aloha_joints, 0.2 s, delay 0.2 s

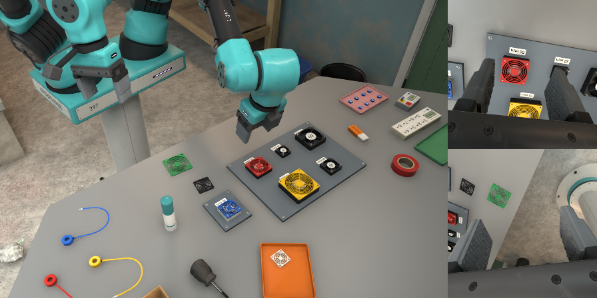R joints -12 11 122 -32 46 -82, 508 -268 1080, 17 -2 -98, -90 -41 -15, 80. L joints -25 66 49 -13 88 22, 729 -34 968, -25 3 -97, 15 99 0, 60. Camera 1152 -558 1562, -50 50 -70, 71 71 0
[-0.444, 1.154, 0.853, -0.225, 1.536, 0.389, 0.64, -0.212, 0.187, 2.125, -0.557, 0.810, -1.426, 0.85]

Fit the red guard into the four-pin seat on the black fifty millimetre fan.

[-0.468, 1.025, 0.993, -0.214, 1.532, 0.412, 0.64, -0.212, 0.187, 2.125, -0.558, 0.810, -1.425, 0.85]
